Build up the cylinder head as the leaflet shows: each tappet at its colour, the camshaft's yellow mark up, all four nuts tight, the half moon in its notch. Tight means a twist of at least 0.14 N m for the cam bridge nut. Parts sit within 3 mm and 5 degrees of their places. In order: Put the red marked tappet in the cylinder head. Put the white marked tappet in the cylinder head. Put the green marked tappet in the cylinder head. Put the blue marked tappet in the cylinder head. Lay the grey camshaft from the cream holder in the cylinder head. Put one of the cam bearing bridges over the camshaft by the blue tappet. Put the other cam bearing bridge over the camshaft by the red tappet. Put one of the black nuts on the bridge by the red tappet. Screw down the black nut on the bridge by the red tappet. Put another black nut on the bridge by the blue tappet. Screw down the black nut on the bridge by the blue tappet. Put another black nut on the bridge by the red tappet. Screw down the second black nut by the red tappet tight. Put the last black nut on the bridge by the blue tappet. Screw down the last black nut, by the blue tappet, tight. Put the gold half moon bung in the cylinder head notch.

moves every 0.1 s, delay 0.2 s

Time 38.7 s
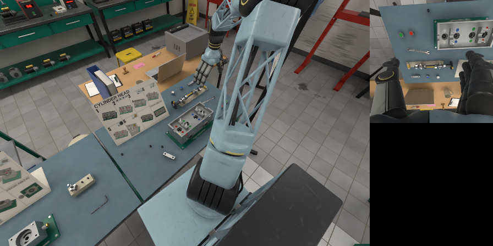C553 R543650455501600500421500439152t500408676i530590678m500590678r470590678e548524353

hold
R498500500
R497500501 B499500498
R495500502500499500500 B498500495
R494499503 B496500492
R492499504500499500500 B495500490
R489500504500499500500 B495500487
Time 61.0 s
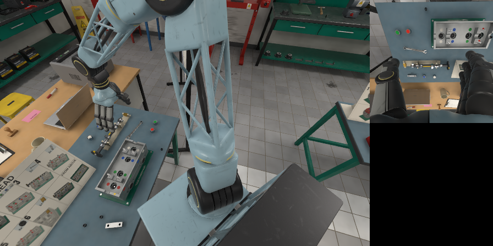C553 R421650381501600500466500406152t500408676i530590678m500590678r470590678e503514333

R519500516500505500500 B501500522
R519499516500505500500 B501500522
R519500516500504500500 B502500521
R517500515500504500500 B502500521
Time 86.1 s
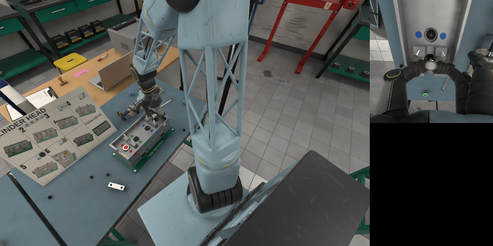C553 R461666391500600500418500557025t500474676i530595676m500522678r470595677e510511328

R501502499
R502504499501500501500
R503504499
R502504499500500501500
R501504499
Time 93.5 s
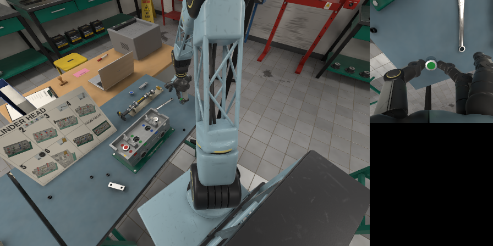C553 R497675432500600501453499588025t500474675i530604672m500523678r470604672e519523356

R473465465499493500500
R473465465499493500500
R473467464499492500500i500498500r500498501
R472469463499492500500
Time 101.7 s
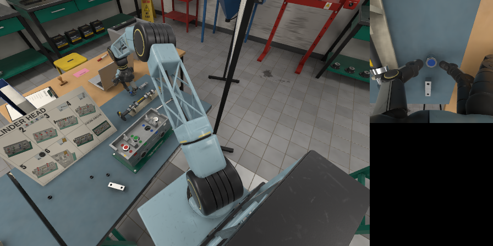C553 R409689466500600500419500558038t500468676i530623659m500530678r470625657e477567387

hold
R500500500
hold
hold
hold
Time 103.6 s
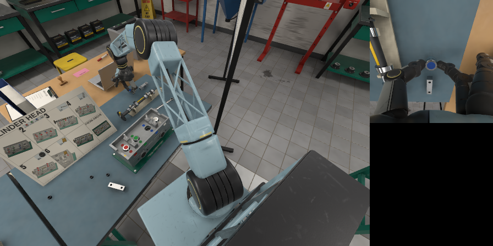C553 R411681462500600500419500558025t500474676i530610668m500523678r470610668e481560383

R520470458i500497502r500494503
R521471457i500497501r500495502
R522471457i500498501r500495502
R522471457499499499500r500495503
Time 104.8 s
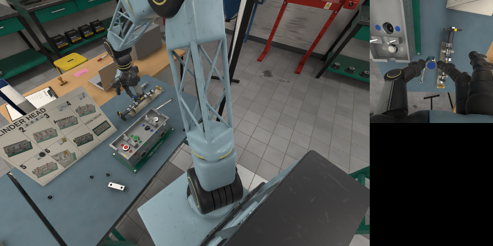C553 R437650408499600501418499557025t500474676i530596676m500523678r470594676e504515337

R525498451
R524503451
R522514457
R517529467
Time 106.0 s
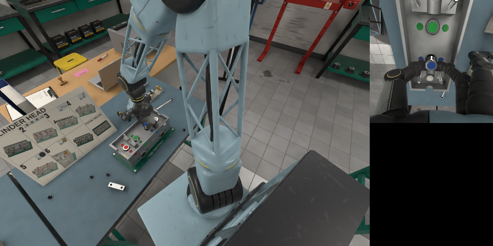C553 R452665377500600500418500557025t500474676i530595676m500523678r470594676e509510324

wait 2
R500501500
R501503500
R501505500499499500500
R501505500
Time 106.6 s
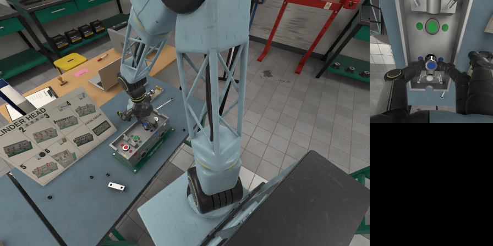C553 R452666377500600500418500557025t500474676i530595676m500523678r470594676e509510324

R500505500
R500504500
R500505500
R501505500
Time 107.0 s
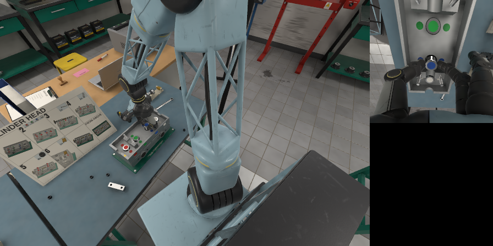C553 R452668377500600499417500556025t500474676i530595676m500523678r470594676e508511326

R500504500
hold
hold
hold
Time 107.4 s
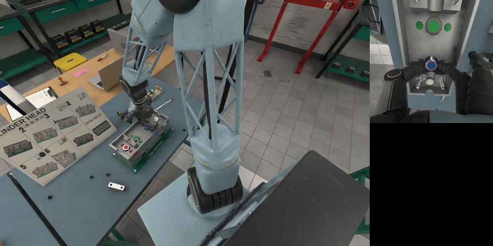C553 R452670377500600499418500557025t500474676i530595676m500523678r470594676e508511327

R500500500t500505499m500492498
Rt500500499m500499500
Rt500499500m500501500
hold
Rt500499500m500501500
Rm500501500
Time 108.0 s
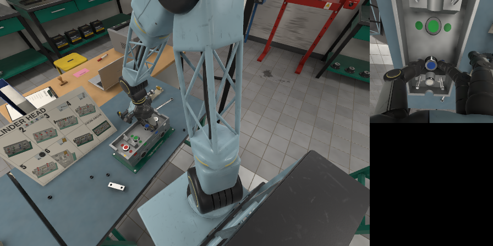C553 R452670377500600499417500557028t500473676i530595676m500524679r470594676e508511328

Rt500495500i500502499m500505500r500502499
Rt500494500i500515492m500507500r500515492
Rt500495500i500518489m500505500r500517491
Rt500498500i500516490m500503500r500516490
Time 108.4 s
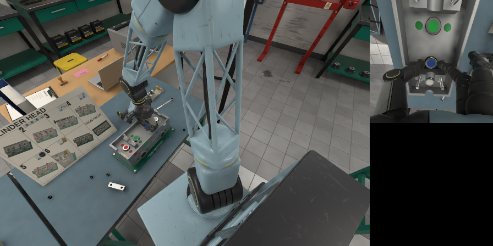C553 R452670377500600499417500557031t500471676i530596676m500526678r470594676e508511327

Ri500515489r500515490
Rt500501500i500512491r500512491
R500495500m500502500r500509493
R500485500i500504497
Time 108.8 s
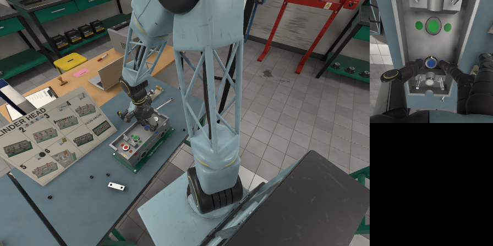C553 R452670377500600499417500557039t500467676i530616664m500530678r470615665e508511328

R500473500r500505496
R500462500m500499500
R500461500i500502498r500502498
R500467500
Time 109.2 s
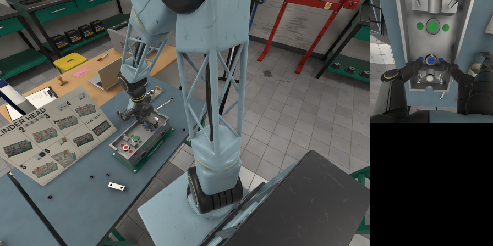C553 R452664377500600499417500557040t500468676i530623658m500531678r470623659e510509323

R500479500
R500491500
hold
hold
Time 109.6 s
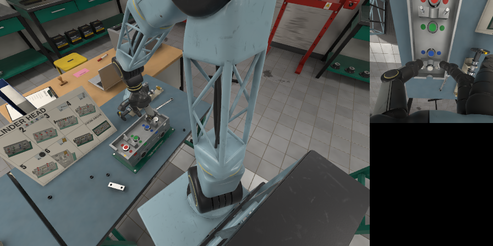C553 R452650377499600499418500557039t500468676i530623659m500530678r470624657e513506312

hold
hold
Rt500497501i500501499m500503501r500499501
Rt500484505i500494505m500517504r500491507
Rt500461505i500485511m500535504r500479515
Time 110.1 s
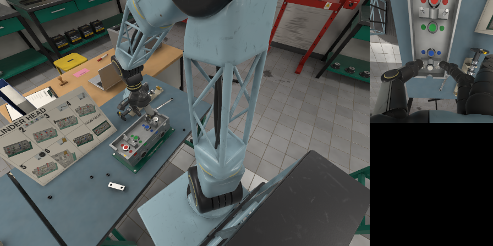C553 R452650377500600499418500557040t500467676i530623659m500531679r470624657e513506312

Rt500447500i500477515m500550500r500474517
Rt500455495i500482510m500538496r500475513
Rt500473494i500491504m500523496
Rt500487495i500500499m500512496
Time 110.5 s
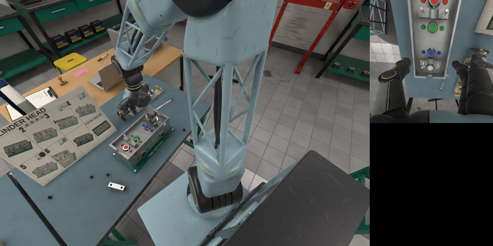C553 R452650377500600499418500557136t500420680i530596677m500579681r470598675e513506312

Ri500504497m500506498r500498501
Rt500497499i500505497m500503499
R497499507500500499500t500502500i500497498m500497500r500495501
R492498518501500499500t500507500i500494498m500493500r500491501
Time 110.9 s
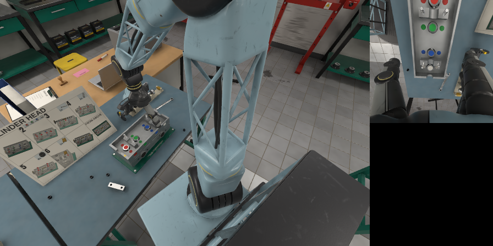C553 R452650377500600499418500557152t500408676i530590680m500590678r470591678e513506312

R486497532503500498500t500510500i500491498m500490500r500489500
R481497543504501497500t500510499i500494497m500490499r500490499
R478499550505501497500t500509499i500493498m500490499r500490499
R477503553505500497500t500508500i500492500m500490500r500490500
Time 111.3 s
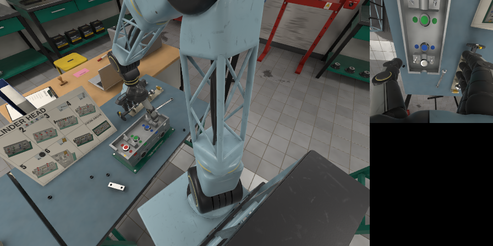C553 R447649389503600502418501557138t500418676i530580679m500579678r470578678e510509321

R478509551505500497500t500507500i500491500m500490500r500490500
R478516549506500497500t500507499i500489500m500489500r500489500
R478523547506500497500t500507499i500489500m500489500r500489500
R480528545506500497500t500507500i500489500m500489500r500489500
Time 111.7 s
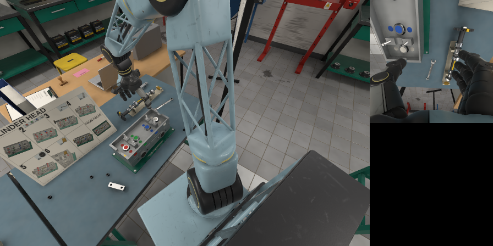C553 R438652411508599508418502558116t500427676i530569678m500566678r470565678e501516338

R481532544506500497500t500508500i500489500m500489500r500489500
R482535542506500497500t500509500i500489500m500489500r500489500
R485534534506500498500t500510500i500489500m500489500r500489500
R490531523505500499500t500510500i500489500m500489500r500489500e482521520
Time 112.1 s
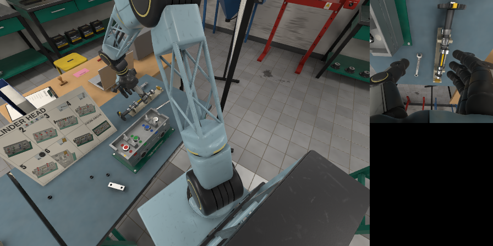C553 R431665429513598514419502558094t500435676i530555678m500552678r470551678e489528354

R495522512t500510500i500488500m500488500r500488500
R498511504t500510500i500488500m500495500r500495500
Rt500510500i500495500m500495500r500495500
Rt500511500i500495500m500497500
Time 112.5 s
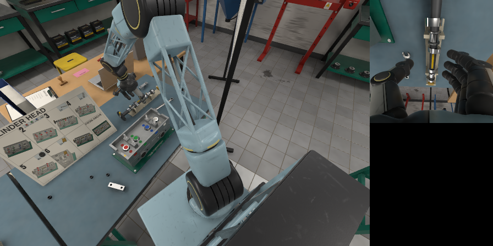C553 R428674436514597518419501558072t500445676i530543678m500540678r470540678e485534360

R501500500t500511500
Rt500501500
Rt500504499i500496499m500496499r500497499
Rt500503500i500499500m500499500r500499500
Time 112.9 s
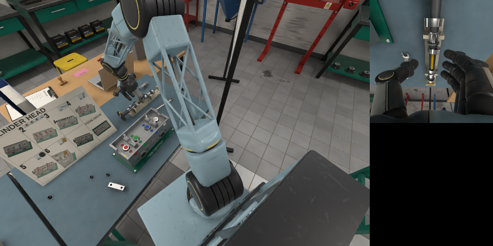C553 R428674436514597519419500558058t500456676i530536678m500537678r470537678e484534360

Rt500502500
R499504501i500502500r500501500
R498510501t500501500i500501500
R498517501500499500500t500505499i500498500m500498500r500498500
R499521501t500501500i500501500m500501500r500501500
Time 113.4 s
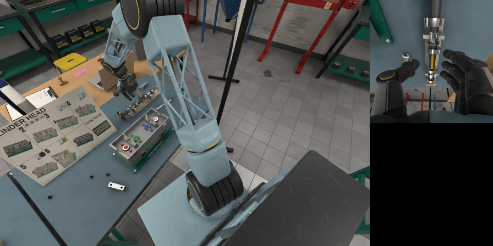C553 R428675436514597519419500558054t500459676i530536678m500536678r470536678e483535361

R500520501t500502500i500499500m500499500r500499500
R500515501501500500500i500501500m500501500r500501500
R500509500
hold
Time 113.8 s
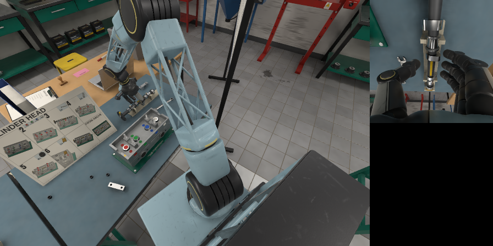C553 R427683437514597519418500557052t500461676i530536678m500536678r470536678e481539363

hold
hold
hold
R500500500
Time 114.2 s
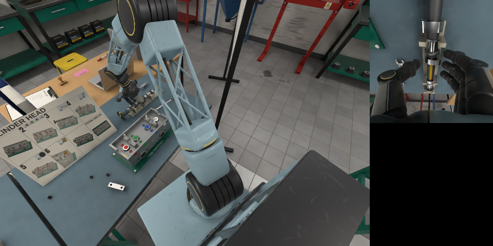C553 R427685437514597520418500557051t500462676i530536678m500536678r470536678e480539364

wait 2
Rt500503500i500497500m500497500r500497500
R499500499t500505500i500495500m500495500r500496500
Rr500496500
Rt500505500i500495500m500495500r500496500
Rt500505500i500495500m500496500r500496500
Ri500495500m500496500r500496500
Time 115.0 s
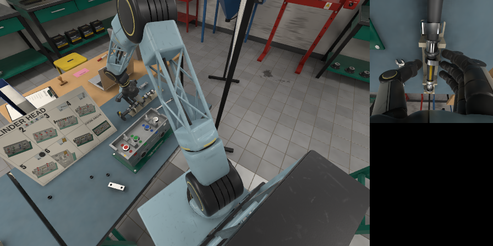C553 R427685436514597520418500557042t500466676i530531678m500531678r470532678e480539363

Rt500504500i500495500m500496500r500496500
Rt500504500i500495500m500496500r500496500
Rt500504500i500495500m500496500r500496500
Rt500504500i500495500m500496500r500496500
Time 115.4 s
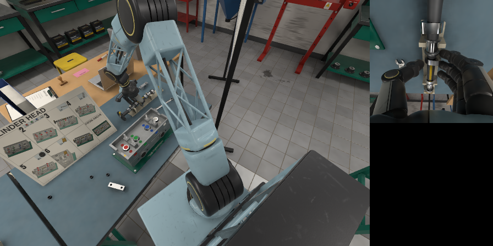C553 R427685436514597520418500557032t500471676i530525678m500526678r470527678e480539363

Rt500504500i500495500m500496500r500496500
Rt500504500i500501500m500496500r500496500
Rt500504500m500496500r500496500
R501500500t500504500m500496500r500496500
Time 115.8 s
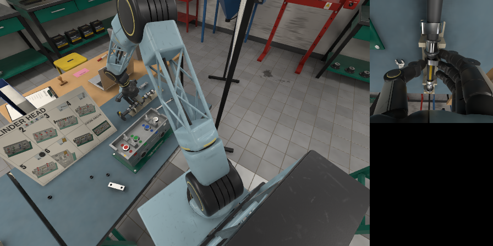C553 R427685436514597520418500557024t500475676i530522678m500522678r470523678e480539363

Rt500504500m500496500r500496500
Rt500499500m500501500r500496500
Rt500503499i500498500m500498500r500499500
Rt500513495i500493498m500493498r500495498
Rt500522491i500488496m500488496r500491496
Rt500524490i500488496m500487495r500489496
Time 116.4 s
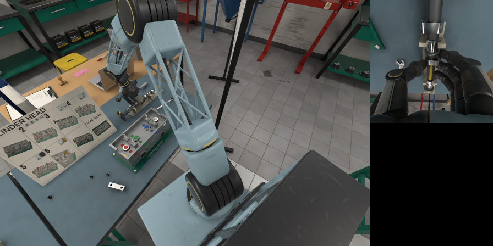C553 R427685436514597520418500557018t500478676i530523678m500519678r470519678e480539363

R500494499t500523490i500488496m500487495r500488496
R501483496
R503470487i500487496m500486495
R506459473
R508454462
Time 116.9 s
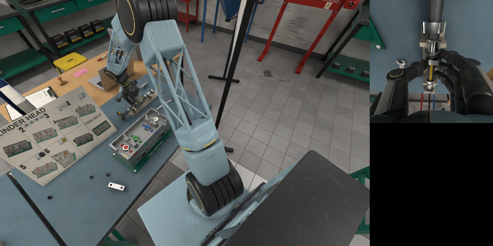C553 R428684435514597519418500557015t500480675i530522678m500519678r470518678e481538362

R509458457
R510463456
R511467455
R510469453
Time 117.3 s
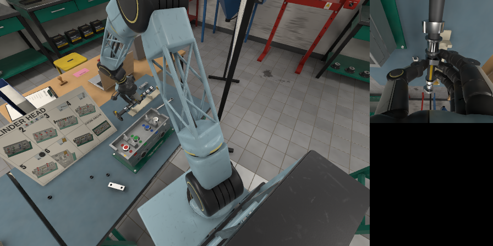C553 R431666420513597520418499557015t500480675i530522678m500518678r470517678e489523344

R511473450
R512478449
R512483448
R512488447
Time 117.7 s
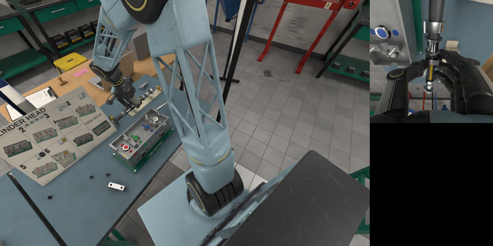C553 R435656400513597521418499557015t500480675i530522679m500518678r470517678e497513327

R512493446
R513500447
R512506448
R509512458
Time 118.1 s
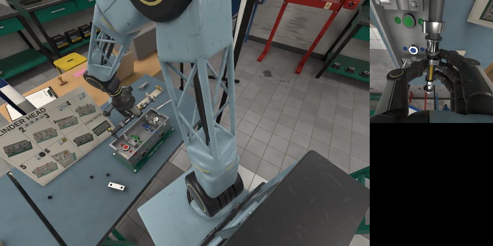C553 R440653379513597521418499557015t500480675i530522679m500518678r470517678e503508313

R506519475
R503517490
R501508498
R500498499499500500500
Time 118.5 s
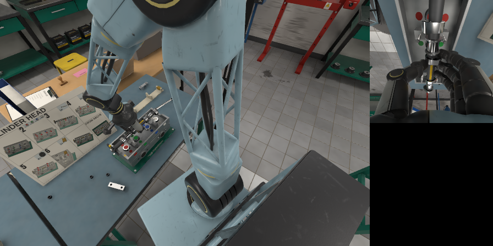C553 R443659365513597521418499557015t500480675i530522679m500518678r470517677e503507310

hold
hold
hold
Ri500486494m500486494r500490496
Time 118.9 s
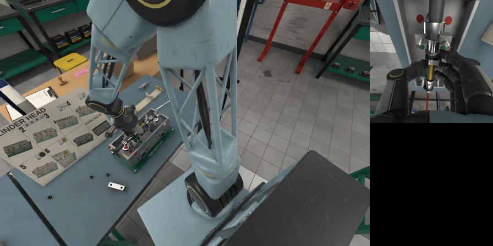C553 R443661364514597520418500557015t500480675i530522679m500518678r470517677e502508311

hold
hold
R499498499499500501500
R499500499500499502500
